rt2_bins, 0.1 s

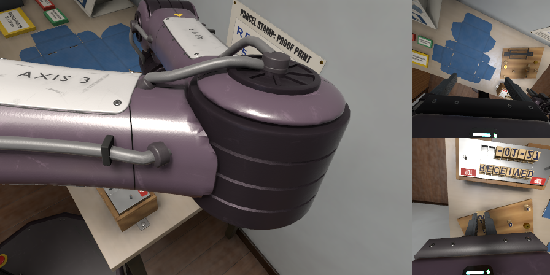R 399 -227 121, 1 0 -100, 1 100 0, 15. L 571 153 396, 0 0 -100, 9 -100 0, 110. Base. Camera 145 -501 635, 51 34 -79, 64 -76 8

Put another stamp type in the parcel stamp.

0 116 131 128 128 128 89 255 128 128 128 128 128 128 0 128 128 128
